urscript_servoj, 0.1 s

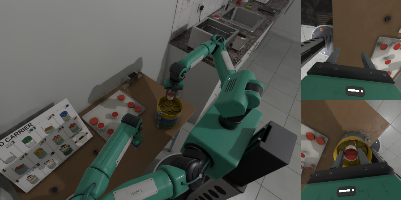R joints 107 44 -95 131 -76 87 -46, 407 -141 202, 0 1 -100, -74 -67 -1, 45. L joints 130 63 -124 141 -77 79 -21, 365 260 178, 0 0 -100, 100 -5 0, 71. Torso joints 576. Base. Camera 93 538 1034, 36 -52 -78, -76 -65 8
servoj([1.8662, 0.7594, -1.6505, 2.2851, -1.3347, 1.5177, -0.7992]) # right
rq_move(152) # right
servoj([2.2736, 1.0970, -2.1591, 2.4624, -1.3420, 1.3722, -0.3714]) # left
rq_move(91) # left
set_torso([0.576])
set_base([0.000, 0.000, 0.0000])

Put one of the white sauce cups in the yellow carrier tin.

servoj([1.8464, 0.7584, -1.6625, 2.2899, -1.3620, 1.5061, -0.7944]) # right
rq_move(158) # right
servoj([2.2733, 1.0963, -2.1590, 2.4614, -1.3416, 1.3721, -0.3719]) # left
set_base([0.000, 0.000, 0.0004])
